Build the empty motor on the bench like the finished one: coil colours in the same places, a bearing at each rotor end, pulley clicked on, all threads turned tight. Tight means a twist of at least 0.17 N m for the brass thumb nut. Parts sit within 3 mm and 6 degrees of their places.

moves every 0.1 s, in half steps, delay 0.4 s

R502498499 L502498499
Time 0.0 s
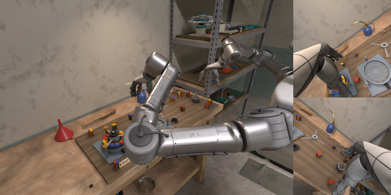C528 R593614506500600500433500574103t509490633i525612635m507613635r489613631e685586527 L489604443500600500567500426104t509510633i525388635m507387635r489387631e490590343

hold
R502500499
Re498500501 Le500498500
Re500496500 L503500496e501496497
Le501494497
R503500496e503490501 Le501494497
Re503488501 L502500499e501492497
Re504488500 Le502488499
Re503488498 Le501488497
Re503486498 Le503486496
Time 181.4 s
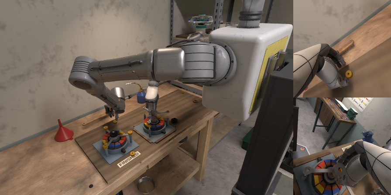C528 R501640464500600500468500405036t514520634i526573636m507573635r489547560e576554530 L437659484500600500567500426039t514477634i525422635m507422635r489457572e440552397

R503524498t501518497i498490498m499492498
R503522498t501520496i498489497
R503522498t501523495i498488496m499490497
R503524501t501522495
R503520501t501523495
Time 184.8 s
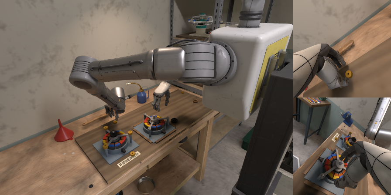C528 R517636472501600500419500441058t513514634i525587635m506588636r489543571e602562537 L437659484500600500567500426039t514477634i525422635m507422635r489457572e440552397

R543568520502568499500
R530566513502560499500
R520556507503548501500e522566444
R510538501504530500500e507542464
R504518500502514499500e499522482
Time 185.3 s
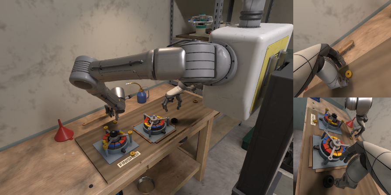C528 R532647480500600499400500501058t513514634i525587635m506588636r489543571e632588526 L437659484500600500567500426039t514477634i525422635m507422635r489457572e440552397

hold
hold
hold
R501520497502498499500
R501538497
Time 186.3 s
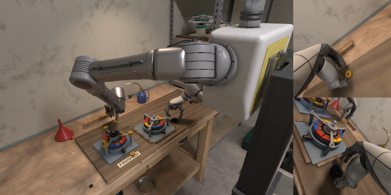C528 R535663482501600500405501530058t513514634i525587635m506588636r489543571e639605513 L437659484500600500567500426039t514477634i525422635m507422635r489457572e440552397

hold
Rt500503500i500497500m500496500
Rt501504500i500495500m500495500
Rt501504500i500495500m500495500
Rt501504500i500495500m500495500
Rt501504500i500495500m500495500
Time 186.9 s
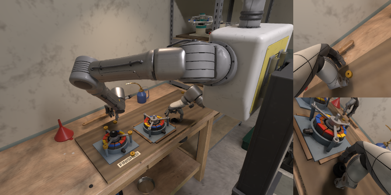C528 R535668482500600501405500530057t513514634i525587635m507588635r489543571e640607510 L437659484500600500567500426039t514477634i525422635m507422635r489457572e440552397

Rt501504500i500495500m500495500
Rt501504500i500495500m500494500
Ri500495500m500494500
Rt500499500i500498500m500494499
Ri500501500m500494500
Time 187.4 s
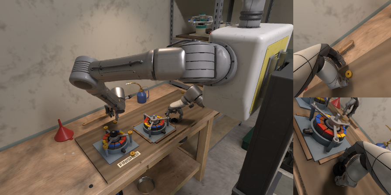C528 R535668482500600501405500530044t514520634i525579635m507582636r489543571e640607510 L437659484500600500567500426039t514477634i525422635m507422635r489457572e440552397

Rt500501500i500499500m500499500
Rt501515497i499493498m500495498r500500499
Rt503529493i499486497m500489496r500500497
Rt504536489i498482495m500484494
R501486497t503534489m499484494r500500497
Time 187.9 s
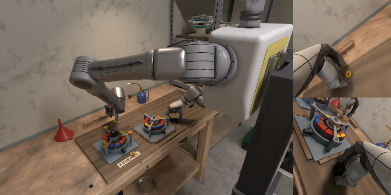C528 R535668482500600501405500530039t514520634i526576636m507575636r489543571e640607510 L437659484500600500567500426039t514477634i525422635m507422635r489457572e440552397

R501464497t503531490m499484494r500500497
R493436495t502524494i498486497m499488496r500500497e480478525
R483410489t502524494m500488496r500500497e463474532
R469400481t502526493i498485496m500487495r500501497e441480530
R452406472500502500500t502530491i498483495m500485495r500501497e416492521
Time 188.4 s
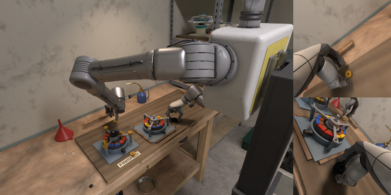C528 R535666482500600500405500530034t514524634i526575635m506575635r489543568e640607510 L437659484500600500567500426039t514477634i525422635m507422635r489457572e440552397

R436420462t503533489i498482494m500484494r500501497e394500511
R420438455t503535488i498481494r500501498
R411458451t503535488
R410482449502502499500t503532490i498483495m499485494r500502499
R422502454t502526493i498486497m499488496e406510470
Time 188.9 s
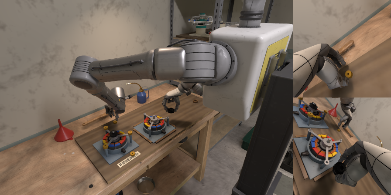C528 R527644477499600500405499531034t514524634i526574636m507574635r489544563e629603516 L437659484500600500567500426039t514477634i525422635m507422635r489457572e440552397

R443518468t502530491i497484496m499486495
R469520481t503533489i497482495m499484494
Rt503535488i497481494
R502500499t503532490i498483495m500485495
Rt502525493i498486496m500489496
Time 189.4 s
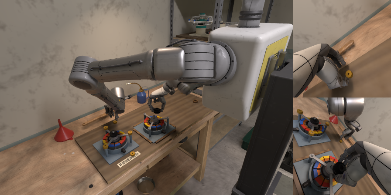C528 R505638466501600501405500532034t514524634i527574636m507574635r489547560e599606511 L437660484500600500567500426039t514477634i525422635m507422635r489457572e440552397

R503500501t502524493
Rt502525493
R502500499498500501500t502525493
R502504503497500502500t502525493
R502510508497500504500t502525493
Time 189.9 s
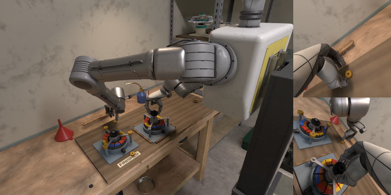C528 R502640464500600501405500532034t514524634i526574636m507574635r489547560e595607508 L437659484500600500567500426039t514477634i525422635m507422635r489457572e440552397

R503508505497500504500t502525493
Rt502525493
R502506499t502525493
R502514499t502525493
R502520499t501525493
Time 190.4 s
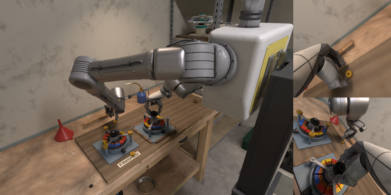C528 R501642465499600499405499532034t514524634i526574636m506574635r489547560e597608509 L437659484500600500567500426039t514477634i525422635m507422635r489457572e440552397

R502524499t501525493
R503526498t501525493
R503526498t501525493
R502524499t501525493
R503530501t502529492i498485496m500488496e502504499
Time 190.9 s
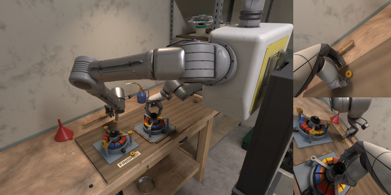C528 R501646465498600499405499532034t514524634i526574636m506574635r489547560e599609508 L437659484500600500567500426039t514477634i525422635m507422635r489457572e440552397

R504532500t502533490i498484495m500487496e503504498
R504530500t504536489i498483495m500485495
R503528498t504536489
Rt504536488
Rt504535489
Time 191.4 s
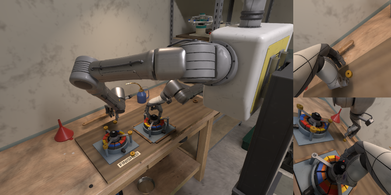C528 R501650465497600499405498532033t514523634i526573635m507573634r489547560e600611506 L437659483500600500567500426039t514477634i525422635m507422635r489457572e440552397

R503522498t504535489
Rt504535489
Rt504535489
R503520498t504535489 L500502500
R503510498t504535489 L498518501
R503502498t504535489 L498534501
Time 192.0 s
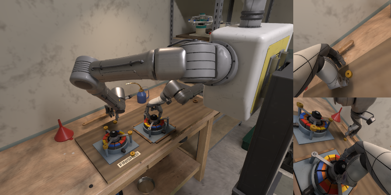C528 R501651465499600499405499532034t514523634i527574635m507573634r489547560e600611507 L437659484500600500567500426039t514477634i525422635m507422635r489457572e440553397

R503496498t504535488 L498538501502498499500
R503492496t504536488 L501532497
R503492496t504536488 L503518496
Rt503532490i497484495m499486495
Rt504535488i496482494m499484494
Rt504535489
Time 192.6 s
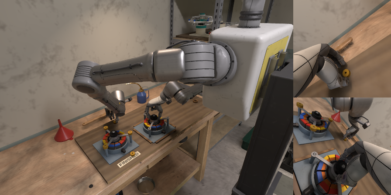C528 R501651465499600499405499532034t514523634i527574635m507573634r489547560e600611507 L436666484500600500567500426039t514477634i525422635m507422635r489457572e441558397

R502496499t504535489
R502484499t504535489
R502472499t504535488i498482495
R503466498t503531489i498483495m499481492 L503498498
R502460499t502527490i499487497m499486495
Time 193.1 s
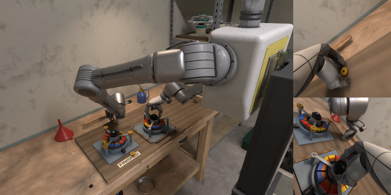C528 R501650465498600499405499532034t514524634i526574635m507573635r489547560e600611507 L436668484501600500568500426039t514477634i525422635m507422635r489457572e442560397

R500474500t500517494i498486496m500495500
Rt500512495m500496500
Rt500514494i498488496m500494499
Rt500516493i498487495m500494498
Rt501516493i498486495m500494498
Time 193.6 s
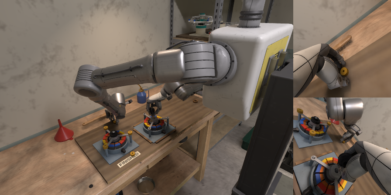C528 R502644465498600499405498532000t519550627i524560632m506556628r489547560e599609508 L437668484500600501567500426039t514477634i525422635m507422635r489457572e442560397

R503488498t501517492i497484494m500494498e493490508
R505478502t501517492m500494498
R516472516497502502500t500514494i497486495m500496499
R529474532491504505500t501515494i497485495m499496499
R540480544490504506500t501516493m499495498
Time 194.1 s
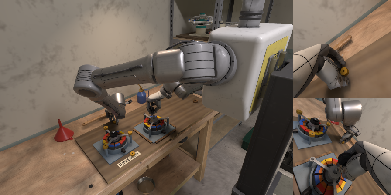C528 R501643465498600499405499532000t519551629i525559634m506552630r489547560e598609508 L436668484500600501567500426039t514477634i525422635m507422635r489457572e442561397

R543490549490504508500t501517492i496485494
R544498551492504507500t502520490i495483493m500494497e578482525
R543502549492504507500t503522488i494482492m499493497e577478524
R543504549491504505500t503523488
R543508549493504504500t503523488
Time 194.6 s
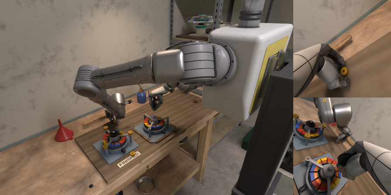C528 R506637471495600494406498534000t519550630i527558635m506550631r489547560e605606513 L436668484501600501567500426039t514477634i525422635m507422635r489457572e442561397

R542510547494502506500t503523488i497480491m501498499
R541514546494502506500t503523488m501500501
R541518546495502503500t503523488i496479490m501500500
R540522547497502502500t503522488i492480491m500497499
R538526543497502504500t503522488
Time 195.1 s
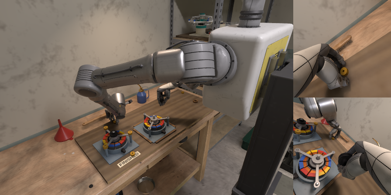C528 R517638484490599487408495538000t519551630i523559636m505545629r489547560e626601518 L436668484501600501567500426039t514477634i525422635m507422635r489457572e442561397

R537530541497502504500t503522489i494478490
R535536538497502502500t503523488i494477489
R531542535498502501500t503523488e530488497
R526546527t503524487i492478490
R522552522t504524487
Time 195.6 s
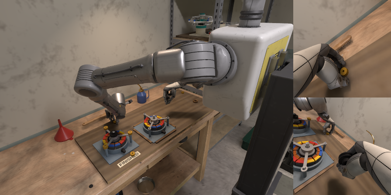C528 R527643496486597483408494539000t519552630i526558636m507546630r489547560e644596518 L437668484500600501567500426039t514477634i525422635m507422635r489457572e442561397

R515556515t504524487i492477489
R509556509498500501500t504525486i493476488
R505546502t504525486m499498499
R502534499t504525487i492476489
R501522497t504524487i493476489m499494496
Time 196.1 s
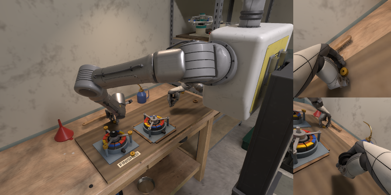C528 R535655505485597481409494540000t519552630i527557636m507546630r489547560e653595516 L437668484500600500567500426039t514477634i525422635m507422635r489457572e442561397

R501516497t504524487m499494496
R501508497
hold
Rt505525486m500497498
Rt505525486i492475488m500497499
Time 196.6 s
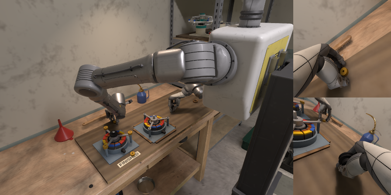C528 R536667507485597480409494540000t519552631i527557637m506545630r489547560e653599512 L437668484500600500567500426039t514477634i525422635m507422635r489457572e442561397

hold
Rm500497498
hold
R498496497
Ri491475488
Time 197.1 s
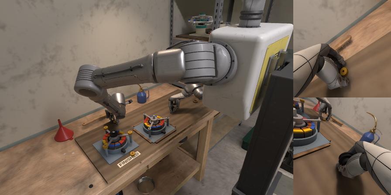C528 R536668507484597480409494540000t519552631i527557636m505542628r489547560e653600511 L437668484500600500567500426039t514477634i525422635m507422635r489457572e442561397

Rt506525486
Rt506525486
Rt506525486
Rt503513494i495487495m500499500
Rt500501500i500499500m500499500
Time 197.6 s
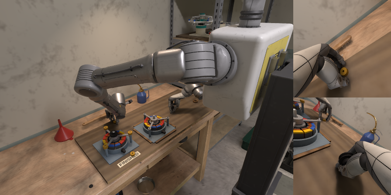C528 R535668506484597480409494540000t519552631i528557636m505541628r489547560e653600511 L437668484500600500567500426039t514477634i525422635m507422635r489457572e442561397

Rt500499500i501500500m500501500
Ri500500499
Rt500500499m500502500
Rt500499500i499500499m500502500
Rt499494501i500504500m500506501
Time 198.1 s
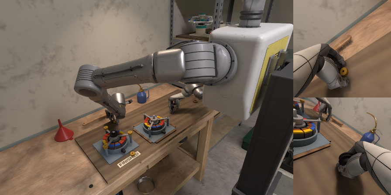C528 R535668506484597480409494540000t519551631i527558637m505541628r489547560e653600511 L437668484500600500567500426039t514477634i525422635m507422635r489457572e442561397

Rt498486503i500508500m500517505r500498505
Rt497481503i499509499m501523506r500497507
Rt497481503i498509499m501522506r500497507
Ri499505499m501513503r500499506
Rt499496501i499502500m501507502
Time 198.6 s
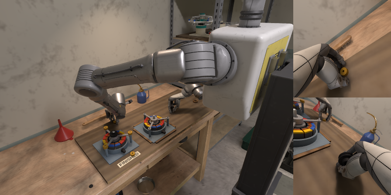C528 R535668506484597480409494540000t519551630i528561636m505543627r489547560e653600511 L437668484500600500567500426039t514477634i525422635m507422635r489457572e442561397

hold
Rr500500501
hold
hold
hold
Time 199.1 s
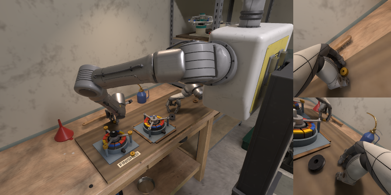C528 R535668506484597480409494540025t515530634i526572635m507570635r489543570e653600511 L437668484500600500567500426039t514477634i525422635m507422635r489457572e442561397

hold
hold
hold
hold
R502486499t500499500
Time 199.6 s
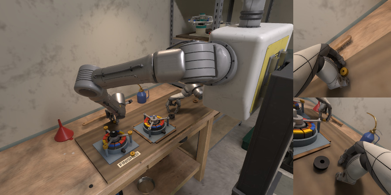C528 R535668506485597480409494540025t515530634i525572635m507571635r489543571e653600511 L437668484500600500567500426039t514477634i525422635m507422635r489457572e442561397

R502470499498504501500
R503466496490514506500
R503470494478524510500
R502476487474530515500t500501500
R502480483474532515500
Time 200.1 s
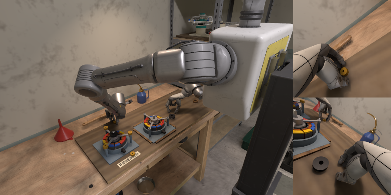C528 R536667506485597480409494541025t515530634i525571635m507571635r489543571e653600511 L437668484500600500567500426039t514477634i525422635m507422635r489457572e442561397

R502484478476530515500e522538449
R501486477477530517500e522542440
R501490472477530520500
R502492471478530522500
R501496470480532522500
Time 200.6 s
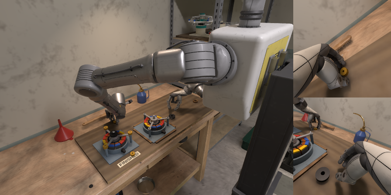C528 R535659504470590468420495560025t515530634i525571635m507571635r489543571e659604504 L437668484500600500567500426039t514477634i525422635m507422635r489457572e442561397

R501500470482532521500
R500504468483530523500
R501508470486528524500
R501510477488524520500
R501510486492518514500
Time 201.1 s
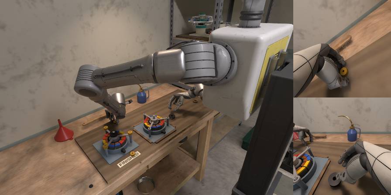C528 R535656497446575462441497580025t515530634i525571635m507571635r489543571e665617482 L437668484500600500567500426039t514477634i525422635m507422635r489457572e442561397

R501506493495510507500
R501502497499504503500
R502500499
hold
hold
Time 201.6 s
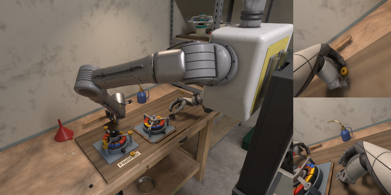C528 R534658491425559469461500592025t515530634i525571635m507571635r489543571e663627452 L437668484500600501567500426039t514477634i525422635m507422635r489457572e442561397

Rt499495501i500506502m499496498
Rt497484502i497519503m498483485
Rt495471501i494531501m499475464
Rt495467498i495532497m501482453
Rt497476497i494520496m501493468
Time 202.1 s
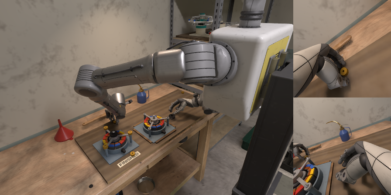C528 R534658491424558470463500593025t515530634i525572636m507571635r489543571e663628449 L437668484500600500567500426039t514477634i525422635m507422635r489457572e442561397

Ri496509497m501499486
Rm500500495
Rm500501496
Rm500502497
hold
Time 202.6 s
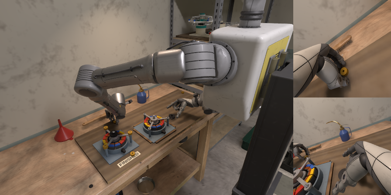C528 R534658491424558470463500593070t509492634i518611635m506546585r489543571e663628449 L437668484500600500567500426039t514477634i525422635m507422635r489457572e442561397

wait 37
Rt501506501i500493501
R500500500498500501500t502510501i500490501
R500504500t502511501i500488501
R500508500t502511500i500490500
R501510497t502510500i500490500
R501512497t502510500i500490500
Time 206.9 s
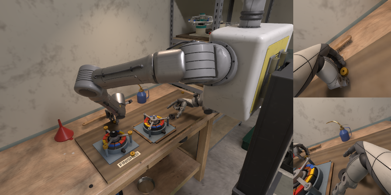C528 R534658491424558470463500593067t509494634i517607635m507547580r489543571e663628449 L437668484500600500567500426039t514477634i525422635m507422635r489457572e442561397

R502514499t501505500i499500500
R502514499t500508500i500492500m500500499r500500499
R502514499t500499500i500499500m500499500r500500501
R502514499t500501500i500496500r500500501
R502514499t500501500i500496500
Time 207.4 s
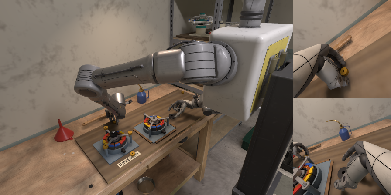C528 R533661491424557469463500593042t512511634i517590636m507547580r489543571e662628448 L437668484500600500567500426039t514477634i525422635m507422635r489457572e442561397

R502514499t501516498i502482498m500500497r500500498
R501510497t500498500i500499500m500501500r500500499
R501508497t499498500
R502508499t500497500i499506500r500500501
Rt500501500i500503500
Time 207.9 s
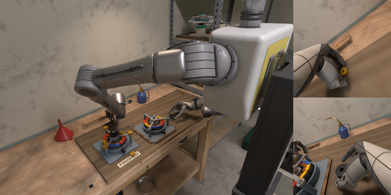C528 R533665491424557469463500593035t513514634i516585636m507546580r489543572e661629447 L437668484500600500567500426039t514477634i525422635m507422635r489457572e442561397

R502500499i500501500
Rt500499500
hold
hold
Rt501503500i500497500
Rt501504500i500495500
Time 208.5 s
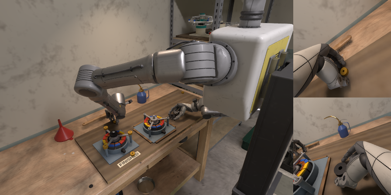C528 R533667491424557469463500593034t513516634i516585636m507547580r489543571e660629446 L437668484500600500567500426039t514477634i525422635m507422635r489457572e442561397

Ri500495500
Rt501503500i500495500
Ri500495500
Rt501503500i500495500
Rt501503501i500495500
Rt500499500i500498499
Rt500507499i500492498m500500499r500500499
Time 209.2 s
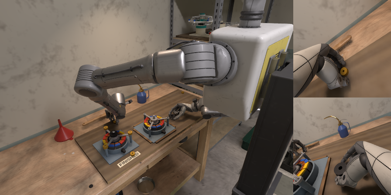C528 R533667491424557469463500593027t514520634i517579636m507547580r489543571e660629446 L437668484500600500567500426039t514477634i525422635m507422635r489457572e442561397

Rt501514497i501486497m500500496r500500497
Rt501520496i502482496
Rt501519496m500500497r500500497
R502496499t501520496i502482495m500500497r500500497
R502490499t501520496m500500497r500500497
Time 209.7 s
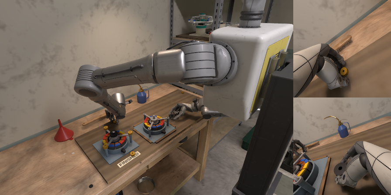C528 R533667491424557469463500593024t514521634i516575635m507547580r489543571e660629446 L437668484500600500567500426039t514477634i525422635m507422635r489457572e442561397

R502484499502498499500t501520496m500500497r500500497
R499478498503496494500t501520495m500500497r500501497
R500478500505492488500t501520495m500500497r500501497
R501482502508490482500t501520496m500500497r500501497e506488565
R500486504511488478500t501520496m500500497r500501498e501486577
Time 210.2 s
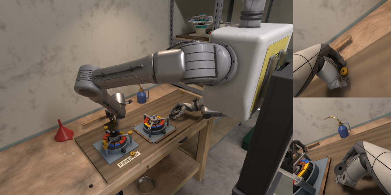C528 R533666491424557469463500593023t514522634i516575635m507548574r489543566e660629447 L437668484500600500567500426039t514477634i525422635m507422635r489457572e442561397

R498486508513486474500t501520496m500501497e493484586
R499486510515484473500t501520495r500501499e487480592
R499486510517482472500t500520495r500501499
R500488512518482471500t500520495
R502490515518482471500t500520496
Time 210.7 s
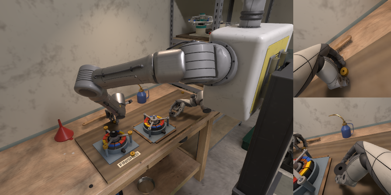C528 R533662492436570468455500589023t514522634i516575635m507548569r489545561e662627459 L437668484500600500567500426039t514477634i525422635m507422635r489457572e442561397

R503490517518484471500t500520496
R503490519519484473500t500520495i503482495
R503490519520484475500t500520495
R503492519520482475500t500520495
R503492521520484475500t500520495
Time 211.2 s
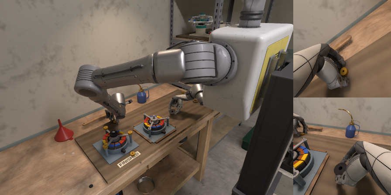C528 R534660496461588473442499581023t514522634i516575635m507549568r489546560e658621480 L437668484500600500567500426039t514477634i525422635m507422635r489457572e442561397

R504494523523484476500t500520495
R505494522524484477500t500520495e466478546
R505496522524484477500t500519495e467478543
R505496522525484479500t500519496
R505496522525484479500t500520496
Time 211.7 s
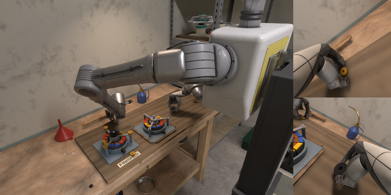C528 R536659502486598487430500572023t514522634i516575635m507549568r489546560e650616495 L437668484500600500567500426039t514477634i525422635m507422635r489457572e442561397

R505498522525484479500t500520496
R505500522526482481500t499520496
R507500521527482483500t499520495
R506500519529484482500t499520495
R508502518529484482500t499520495
